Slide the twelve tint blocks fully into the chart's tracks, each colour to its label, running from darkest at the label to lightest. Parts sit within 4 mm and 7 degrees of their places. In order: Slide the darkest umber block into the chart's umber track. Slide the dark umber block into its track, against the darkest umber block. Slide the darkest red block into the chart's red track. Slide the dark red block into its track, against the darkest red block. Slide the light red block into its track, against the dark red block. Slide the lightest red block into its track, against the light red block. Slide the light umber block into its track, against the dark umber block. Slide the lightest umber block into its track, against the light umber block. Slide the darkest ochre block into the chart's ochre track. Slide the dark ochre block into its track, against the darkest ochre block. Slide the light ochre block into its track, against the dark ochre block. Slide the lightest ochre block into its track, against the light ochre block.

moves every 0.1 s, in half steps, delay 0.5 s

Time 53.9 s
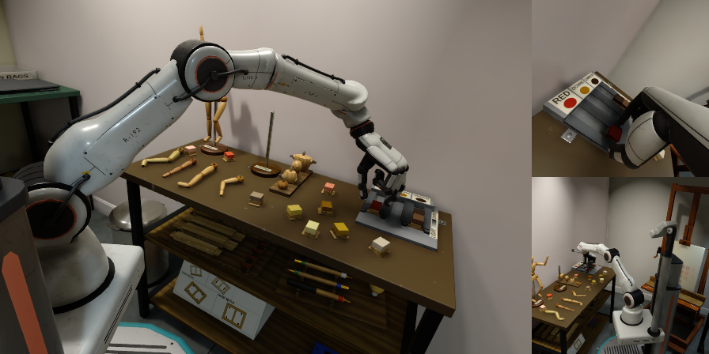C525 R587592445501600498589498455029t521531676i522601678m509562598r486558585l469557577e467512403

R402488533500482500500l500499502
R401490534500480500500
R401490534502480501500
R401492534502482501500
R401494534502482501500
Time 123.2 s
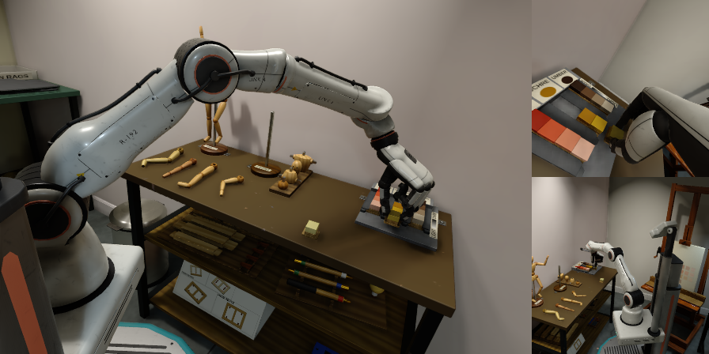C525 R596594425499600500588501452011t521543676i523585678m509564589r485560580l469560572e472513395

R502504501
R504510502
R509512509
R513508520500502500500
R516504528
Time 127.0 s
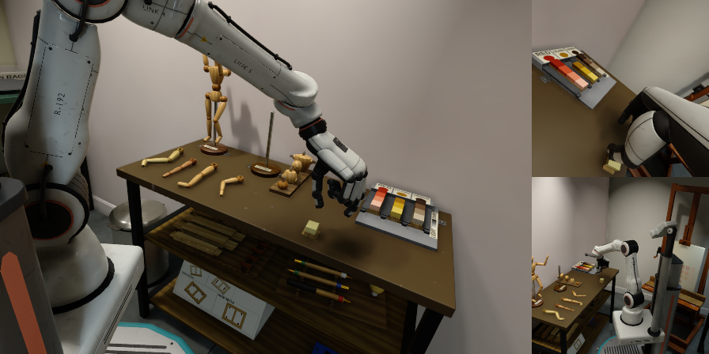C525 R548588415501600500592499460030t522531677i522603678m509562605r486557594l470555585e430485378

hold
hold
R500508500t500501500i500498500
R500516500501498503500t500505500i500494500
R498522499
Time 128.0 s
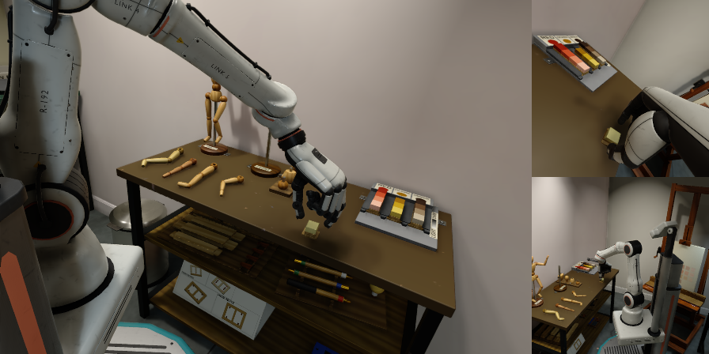C525 R538595412500600500593500463028t522532677i522601678m509562605r486557594l470555585e425484375

Rt500504500i501493500
Rt500504500i501493500
Rt500501500i500497499
Rt500509498i501490497m500500498r500500498l500501498
Rt501518495i502483494m500499495r500500496l501500496
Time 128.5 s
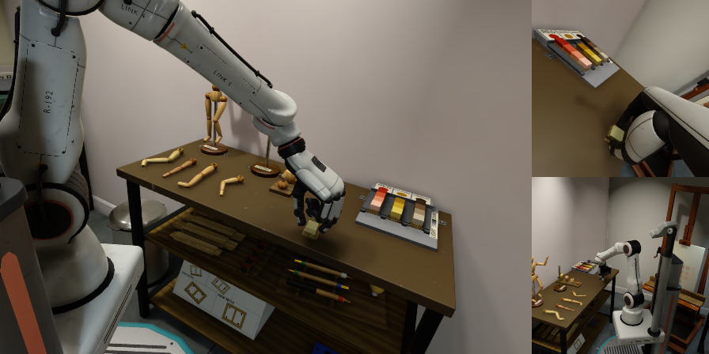C525 R539599412499600500593501463016t522539677i522592679m509562605r486557594l470555585e427484376

R498494499t502524493i504478492r500500496l501501496
R498484499m500500495r500500496l501501496
R502472501t503523493i504477492m500500495r500500496l501501496
R520456505r500501496
R543446512500502500500m500500496r500501496l500501497
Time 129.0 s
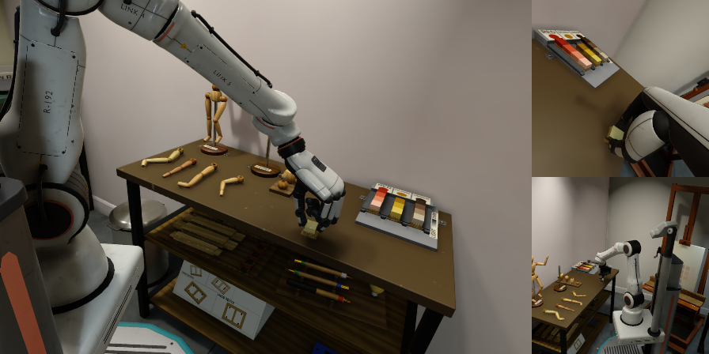C525 R538599412499600500593501463012t521541677i522586678m509562605r486557593l470555584e427484376

R571460519500504500500m500500496r500501496l500501497
R589482523500506500500
R600496524500506500500m500500496r500501496l500501497
R600498524499506497500
R598498523499506497500m500501497r499502498l500501498
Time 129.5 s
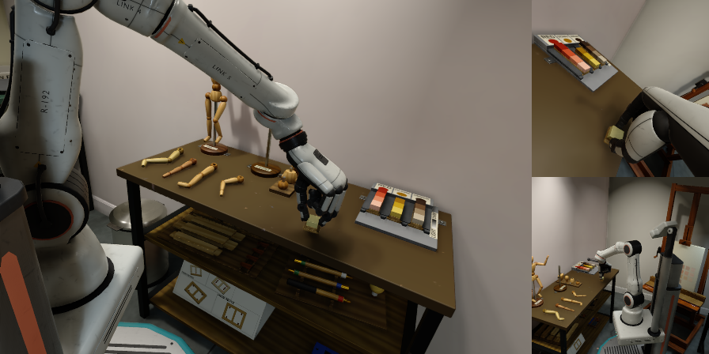C525 R540593412500600500593500463009t521543676i523585678m509562597r486557587l470557578e426484375

R599498525499506497500
R600500524502506496500m500502498r499502499
R598504523502506496500
R588514520502506496500
R571526519500506496500
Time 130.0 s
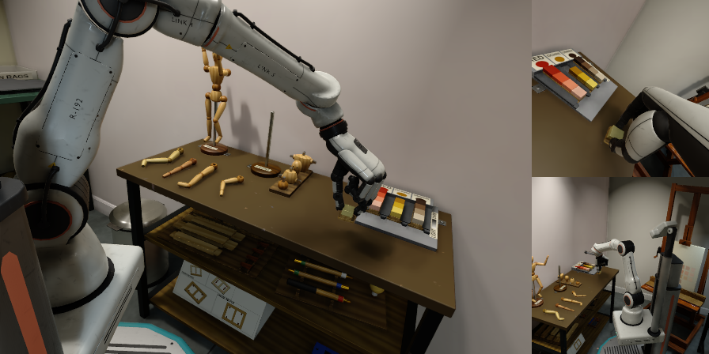C525 R564588418498600500591501458009t521543676i523585678m509562592r486558581l469559573e444490384

R543530512
R518524504
R504512500
R500504500501500498500
hold
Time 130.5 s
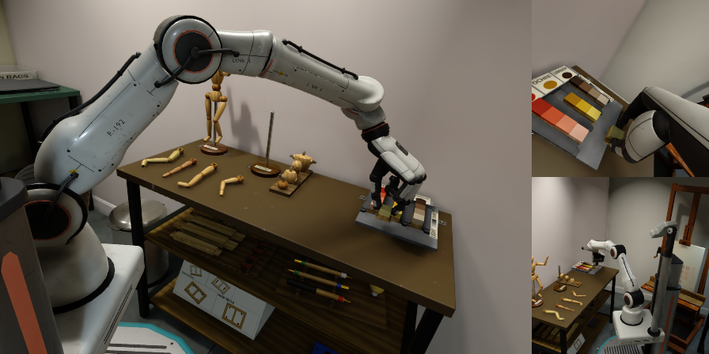C525 R590589424498600500588502453010t521543676i523585678m509564589r486560580l469559573e466506393

R498498499
hold
hold
R502504501
R505510503500502500500
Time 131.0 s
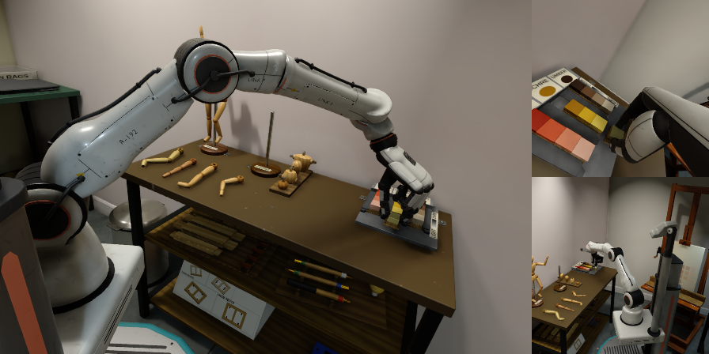C525 R596595425499600500587501451010t521543676i523585678m509564589r486560580l469559573e472513395

R510510511
R513504524
R514506531
R515504534
R514504531
R513504528
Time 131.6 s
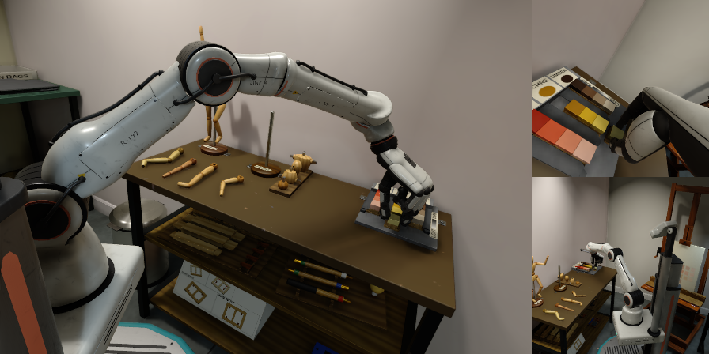C525 R597597426499600500587501451010t521543676i523585678m509564589r486560580l469559573e473514396

R509504522
R506506514
hold
R499504502
hold
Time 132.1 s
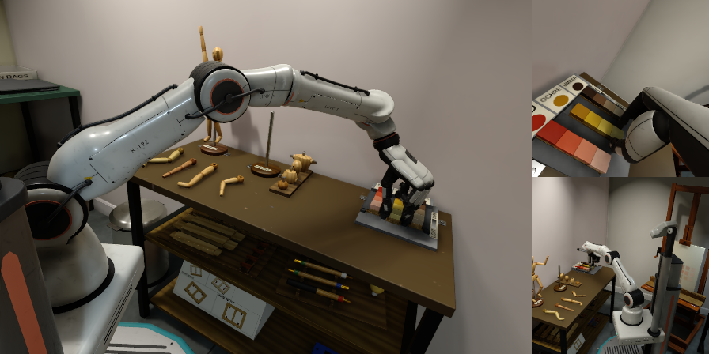C525 R602597434499600500587500450010t521543676i523585678m509564589r486560580l469559573e477522400

hold
Rt502512497i501488496
Rt501500500i500499500
R497502501t500499500i500501500
Rt500499500i500502500
R498498499t500499500i500502500
R498494499t500498500i500502500
R498482499t500491500i500511500m500497504r500499502l500499502
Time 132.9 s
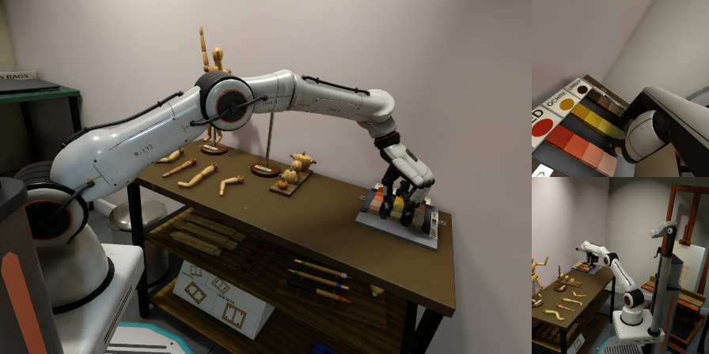C525 R603597436500600500587500450011t521542676i522586678m509564589r486560580l469559573e479526402

R496464498t500487500i499515500m500499505r500498509l501497508
R489436495500496500500t500484500i499518500m499498511l500499506
R478418490500492500500t500485500i499516500m499499510r500499505l500499503
R460418481500486500500t500491500i500510499m500500509r500500503l500500502
R444434473500480500500t500497500m500501505r500500503l501500502
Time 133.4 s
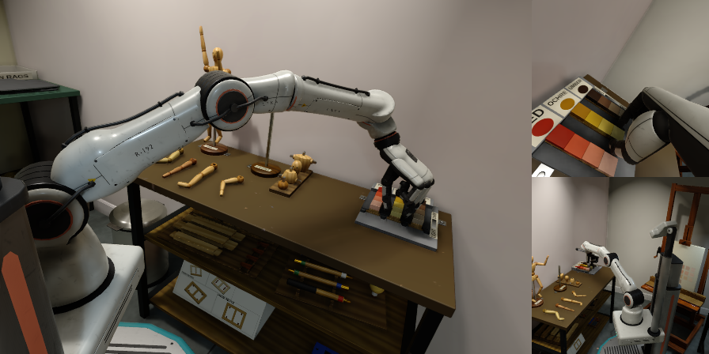C525 R603597436499600500587501450016t521539677i522589679m509564589r486560580l469559573e479526402

R433442468500474500500m500501503r500500503l501500502
R425448466500472500500m500500502r500500503l501500502
R422454464500470500500l500500502
R419458461500470500500r500499502l500500502
R428464465499474502500l500499502
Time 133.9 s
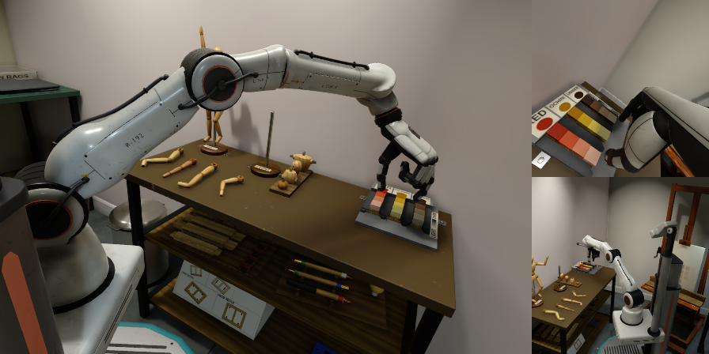C525 R597580434500600500591500458046t521519677i521612678m509562603r486558589l469557580e474517399

R447474477501480503500
R471486486501488503500l501499501
R487496494
hold
hold
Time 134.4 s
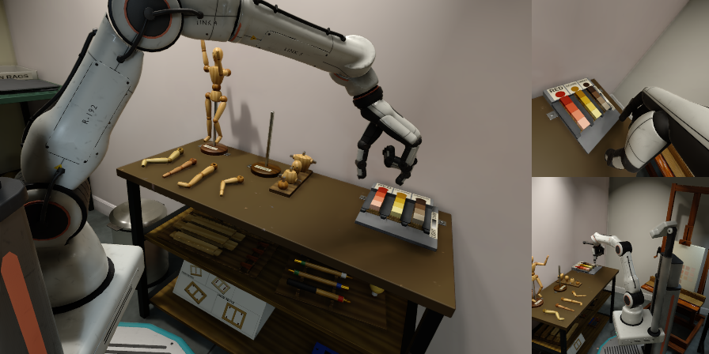C525 R577567425501600500599499484046t521520677i521613678m509562605r486557593l469557583e450493385

hold
hold
hold
hold
hold
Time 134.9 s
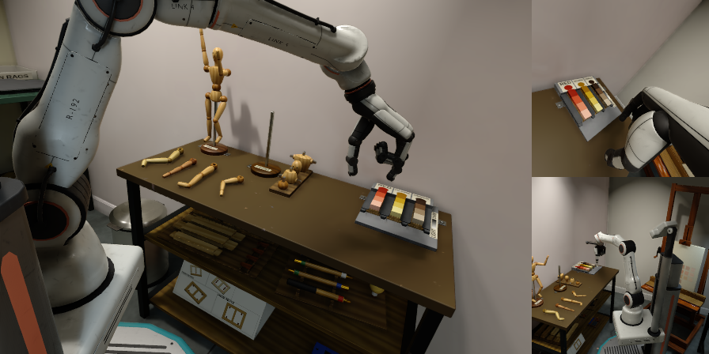C525 R571565422500600500600500491046t521520677i521613678m509562605r486557594l470556584e442489380

hold
hold
hold
hold
hold
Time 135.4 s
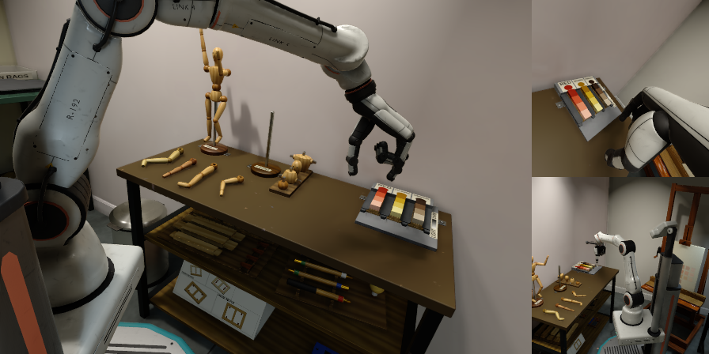C525 R571565422500600500600500491046t521520677i521613678m509562605r486557594l470556584e443489381

hold
hold
hold
hold
hold
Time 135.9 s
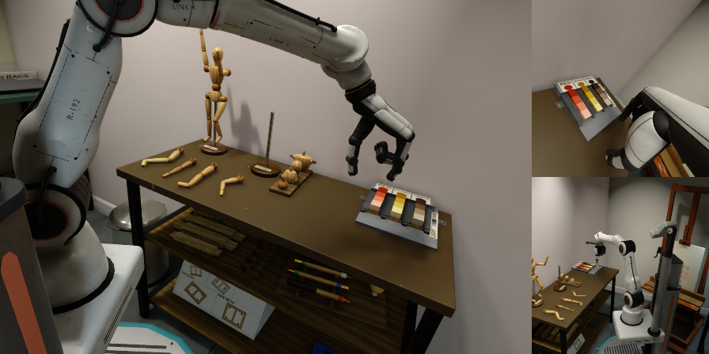C525 R571565422500600500600500491046t521520677i521613678m509562605r486557594l470556584e443489381

done
